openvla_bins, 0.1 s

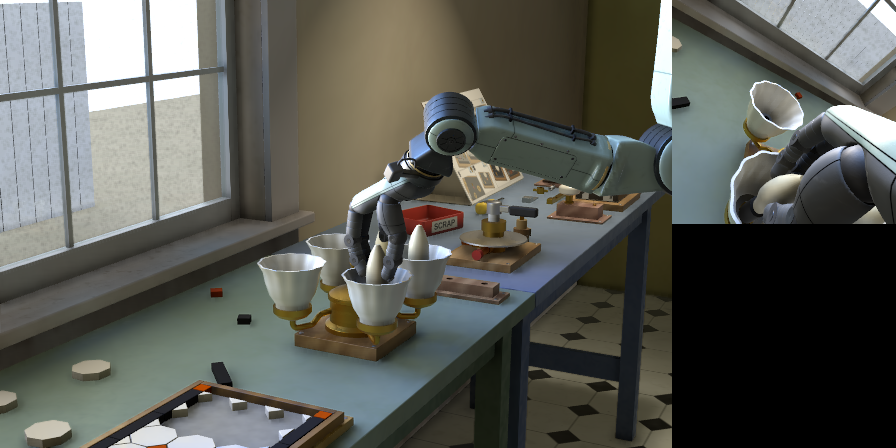R 64 65 1539, 0 97 24, -65 -18 74, 24, tips 20 35 148, 31 78 149, 8 78 150, -13 51 67. Base. Camera 1377, 0 -97 -23

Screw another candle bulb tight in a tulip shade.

128 128 128 128 159 135 19 128 128 128 128 128 128 128 128 128 128 128 128 128 128 128
